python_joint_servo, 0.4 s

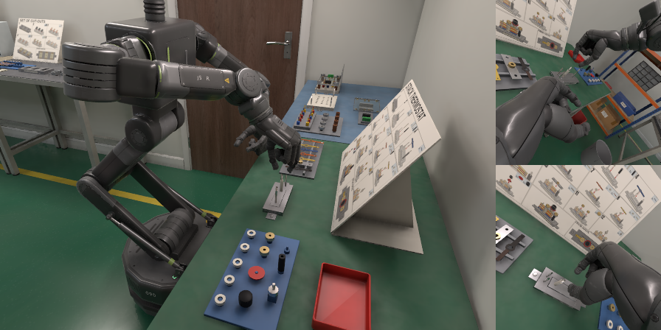R joints 112 62 -116 113 60 -57 64, 512 -280 96, 0 0 -100, 100 -2 0, 11, tips 15 29 125, 15 65 126, 6 44 74, -10 40 66, -21 39 59. L joints 53 27 -80 104 75 -10 60, 368 -153 69, -42 -88 -21, -90 43 0, 19, tips 15 -23 125, 15 -71 125, 6 -44 74, -10 -40 66, -21 -39 60. Torso joints 253. Base. Camera 628 -962 491, -25 83 -50, 95 30 1
right.servo_j([1.961, 1.076, -2.023, 1.977, 1.047, -0.991, 1.114])
right.gripper.move(0.011)
right.move_thumb(0.015, 0.029, 0.125)
right.move_index(0.015, 0.065, 0.126)
right.move_middle(0.006, 0.044, 0.074)
right.move_ring(-0.010, 0.040, 0.066)
right.move_little(-0.021, 0.039, 0.059)
left.servo_j([0.923, 0.471, -1.397, 1.821, 1.312, -0.167, 1.039])
left.gripper.move(0.019)
left.move_thumb(0.015, -0.023, 0.125)
left.move_index(0.015, -0.071, 0.125)
left.move_middle(0.006, -0.044, 0.074)
left.move_ring(-0.010, -0.040, 0.066)
left.move_little(-0.021, -0.039, 0.060)
torso.move(0.253)
base.move(0.000, 0.000, 0.000)

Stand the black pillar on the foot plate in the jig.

right.servo_j([1.969, 1.209, -2.024, 1.782, 1.216, -0.876, 0.746])
left.servo_j([0.925, 0.472, -1.402, 1.819, 1.319, -0.161, 1.034])
left.gripper.move(0.020)
left.move_index(0.014, -0.071, 0.125)
left.move_middle(0.006, -0.044, 0.075)
left.move_ring(-0.010, -0.041, 0.066)
